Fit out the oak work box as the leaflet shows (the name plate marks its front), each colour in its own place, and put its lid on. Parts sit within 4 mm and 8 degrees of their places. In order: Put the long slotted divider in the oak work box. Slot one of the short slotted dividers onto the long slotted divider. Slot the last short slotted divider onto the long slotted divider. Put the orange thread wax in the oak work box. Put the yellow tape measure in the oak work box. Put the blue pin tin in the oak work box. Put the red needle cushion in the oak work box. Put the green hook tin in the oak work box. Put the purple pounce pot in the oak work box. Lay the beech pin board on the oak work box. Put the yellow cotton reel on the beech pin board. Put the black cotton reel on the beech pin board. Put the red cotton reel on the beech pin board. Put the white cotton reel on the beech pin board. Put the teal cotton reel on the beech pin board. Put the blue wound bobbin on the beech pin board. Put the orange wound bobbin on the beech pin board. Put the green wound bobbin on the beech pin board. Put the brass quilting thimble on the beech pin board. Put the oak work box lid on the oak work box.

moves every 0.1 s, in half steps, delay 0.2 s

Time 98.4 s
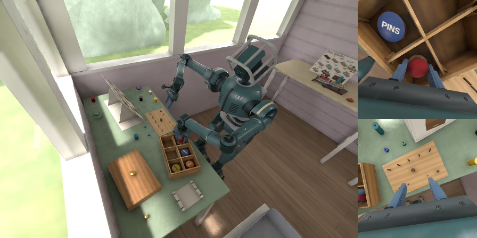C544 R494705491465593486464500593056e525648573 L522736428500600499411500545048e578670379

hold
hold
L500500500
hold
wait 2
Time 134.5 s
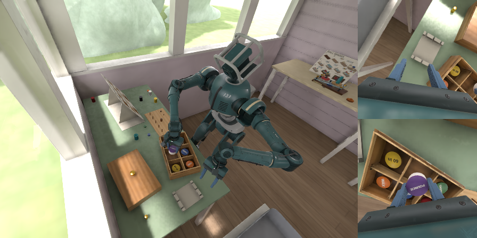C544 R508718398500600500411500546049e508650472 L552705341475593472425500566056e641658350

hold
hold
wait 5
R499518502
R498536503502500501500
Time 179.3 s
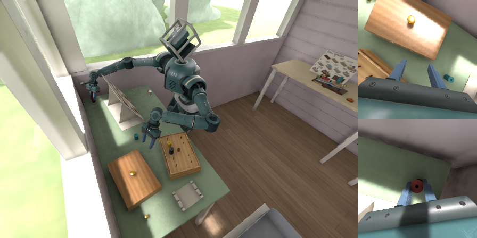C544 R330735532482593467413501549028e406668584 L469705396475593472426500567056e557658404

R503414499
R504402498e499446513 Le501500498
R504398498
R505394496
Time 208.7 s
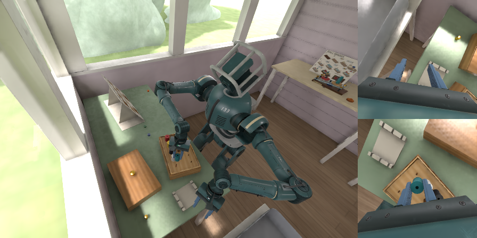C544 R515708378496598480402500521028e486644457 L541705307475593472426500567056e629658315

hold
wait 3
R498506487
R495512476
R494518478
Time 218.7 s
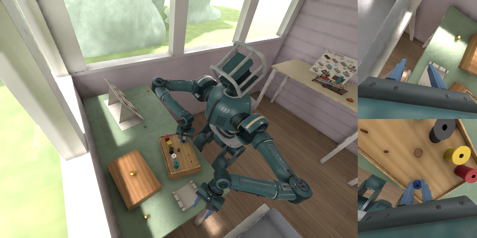C544 R527722418500600500402500520019e479650475 L541705307475593472426500567056e629658315

R500514500
R500508500
R500504500
hold
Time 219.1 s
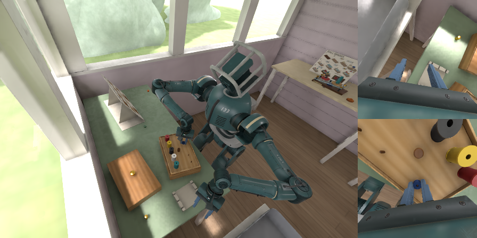C544 R527726418500600500402500520019e479652474 L541705307475593472426500567056e629658315

hold
R500500500
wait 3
R500500500500500500510
R500500500500500500508
hold
hold
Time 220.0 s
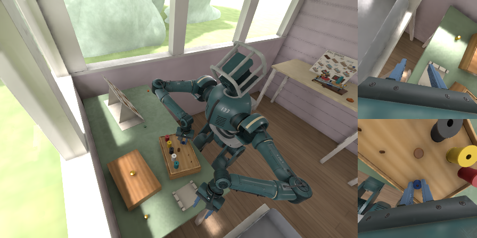C544 R527726418500600500402500521029e479652474 L541705307475593472426500567056e629658315

R500494500500500500517
R500478500
R496468507500502500500
R484472523499508502500
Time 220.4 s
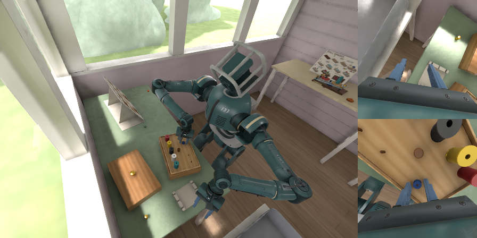C544 R527724418500600500402500521037e479652474 L541705307475593472426500567056e629658315

R468480542499514502500
R454488563497520501500
R443494578497522501500
R439500585497520501500
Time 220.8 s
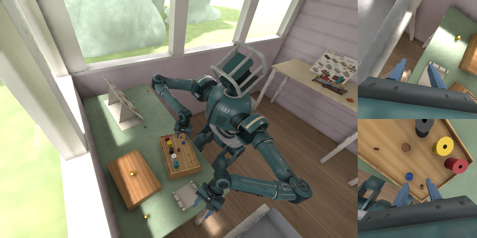C544 R522719425499600499404500528044e479649482 L541705307475593472426500567056e629658315

R439502585499520502500e522502629
R439504585499522502500e534504627
R438502582498522503500
R440502583498520503500
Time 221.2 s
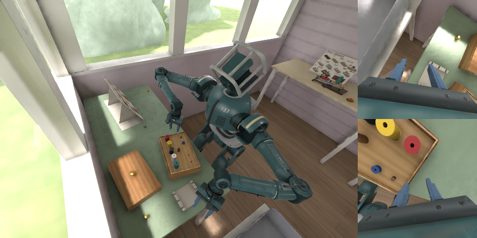C544 R506719446498600497411500546044e483650518 L541705307475593472426500567056e630658315

R439502585499520502500
R438504586499522502500
R440504586497522501500
R444502588499520502500
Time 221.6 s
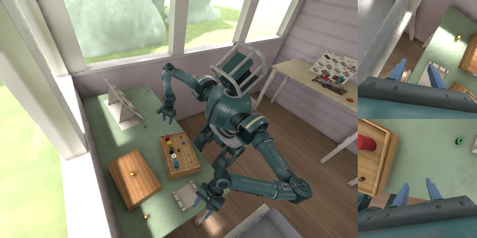C544 R492719464496600495420500559044e497655542 L541705307475593472426500567056e630658315

R446502589498520503500
R449502591498522503500
R454502594499522502500
R459502594501520503500e567524532
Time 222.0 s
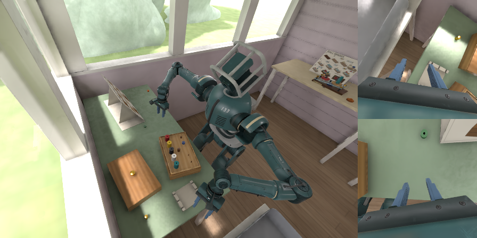C544 R480720484493600494430500572044e515659556 L541705307475593472426500567056e630658315

R462502596500520504500
R464502597498522503500
R465502600501522503500
R466502598501520503500
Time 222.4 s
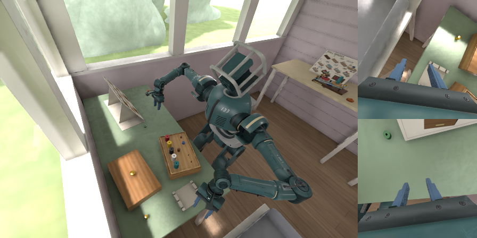C544 R471720506491599494443500582044e529663563 L541705307475593472426500567056e630658315

R466502598500520504500e534512509
R466502598500522504500e531516507
R466500598500522504500e521510503
R466502598499520502500e512502503
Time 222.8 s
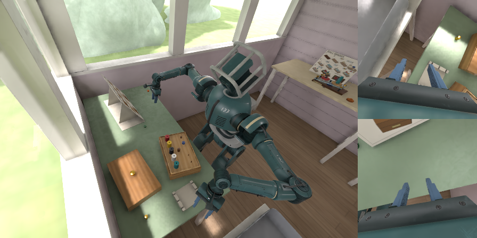C544 R464721525488599495455499589044e536665565 L541705307475593472426500567056e629658315

R465502600499520502500e500504500
R465502600500522504500
R465502600500522504500
R466500598500520504500
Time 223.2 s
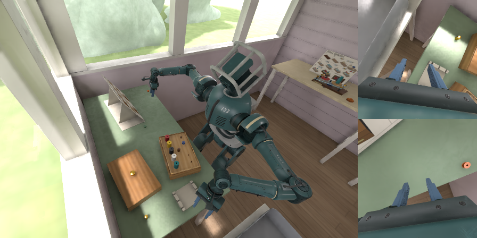C544 R455721550485599496472500596044e538667565 L541705307475593472426500567056e629658315

R464502597501522503500e472498493
R464506597501522503500
R465516591500522504500
R472530576501522505500
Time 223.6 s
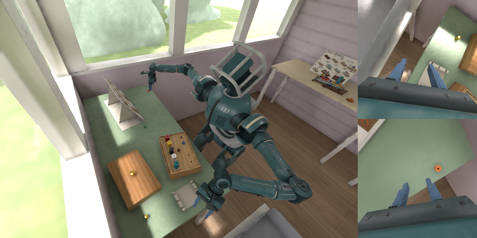C544 R448722572482598498488500599044e532665564 L541705307475593472426500567056e630658315

R477538554502520504500
R487534530501514503500
R494526510501508503500
hold
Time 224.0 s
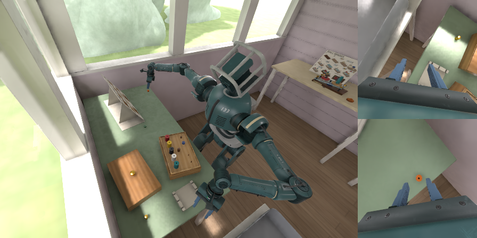C544 R443729585480598500503500600044e525663562 L541705307475593472426500567056e629658315

hold
R500500500
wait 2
R498512499500500500492
R497524498
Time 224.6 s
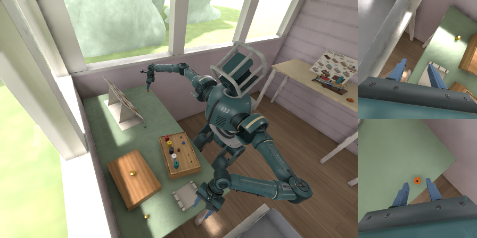C544 R443730585479598501504500600044e525663561 L541705307475593472426500567056e629658315

R497532498
R498534499
R500528500
R499518502
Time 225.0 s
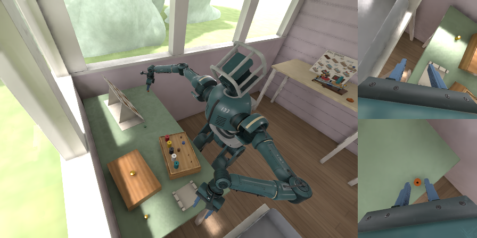C544 R443736585479598501504500600036e523663560 L541705307475593472426500567056e629658315

R500508500
R500502500
hold
R500500500500500500464
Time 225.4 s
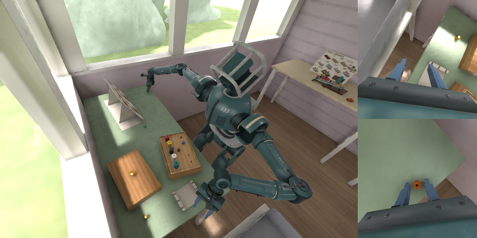C544 R442740585479598501504500600036e521663560 L541705307475593472426500567056e629658315

hold
hold
hold
hold
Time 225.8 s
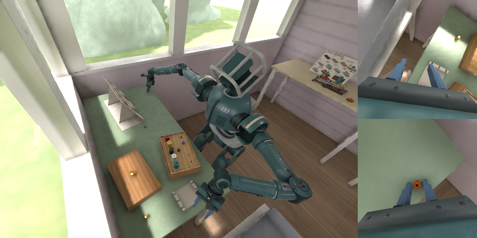C544 R443740585479598501504500600021e522663560 L541705307475593472426500567056e629658315

hold
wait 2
R498480499500498500500
R499456497
R504432489500494500500
